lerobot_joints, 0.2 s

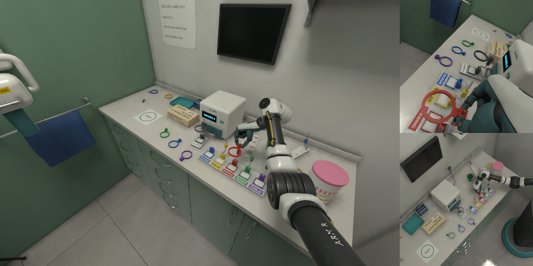R joints 55 10 55 44 -95 -40, 623 -210 144, -18 17 -97, 68 73 1, 5, tips 16 32 124, 16 58 125, 7 45 63, -11 43 56, -22 42 51. Torso joints 456. Base. Camera 78 -7 669, 77 -2 -64, -3 -100 0
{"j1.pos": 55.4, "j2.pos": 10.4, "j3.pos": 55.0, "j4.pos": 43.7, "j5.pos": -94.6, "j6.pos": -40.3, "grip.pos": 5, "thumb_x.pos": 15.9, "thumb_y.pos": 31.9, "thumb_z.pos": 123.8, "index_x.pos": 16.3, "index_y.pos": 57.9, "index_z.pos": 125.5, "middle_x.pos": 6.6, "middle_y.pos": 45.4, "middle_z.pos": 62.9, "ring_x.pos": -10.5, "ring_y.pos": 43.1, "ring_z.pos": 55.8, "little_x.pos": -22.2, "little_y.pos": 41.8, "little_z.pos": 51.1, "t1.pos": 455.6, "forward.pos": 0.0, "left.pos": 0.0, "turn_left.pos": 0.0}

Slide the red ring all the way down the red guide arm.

{"j1.pos": 55.2, "j2.pos": 10.3, "j3.pos": 54.1, "j4.pos": 43.5, "j5.pos": -93.8, "j6.pos": -40.9, "grip.pos": 0, "thumb_x.pos": 17.1, "thumb_y.pos": 42.9, "thumb_z.pos": 120.8, "index_x.pos": 17.8, "index_y.pos": 47.5, "index_z.pos": 122.0, "middle_x.pos": 6.5, "middle_y.pos": 45.5, "middle_z.pos": 63.0, "ring_x.pos": -10.8, "ring_y.pos": 43.4, "ring_z.pos": 55.5, "little_x.pos": -21.8, "little_y.pos": 41.8, "little_z.pos": 51.2, "t1.pos": 455.6, "forward.pos": 0.0, "left.pos": 0.0, "turn_left.pos": 0.0}
